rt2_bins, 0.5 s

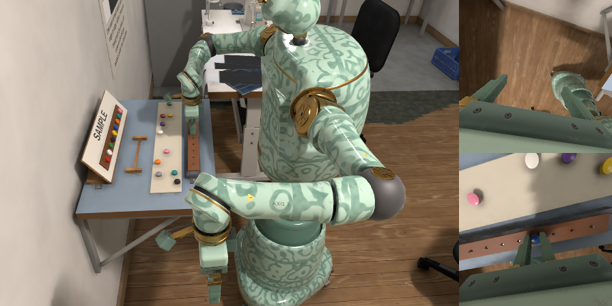R 376 -160 891, -1 0 -100, -3 -100 0, 18. L 364 546 1056, 0 0 -100, 0 -100 0, 110. Base. Camera 400 966 1712, -11 -76 -64, -99 12 3

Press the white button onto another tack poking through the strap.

0 128 128 134 128 127 128 177 128 128 128 128 128 128 0 128 128 128
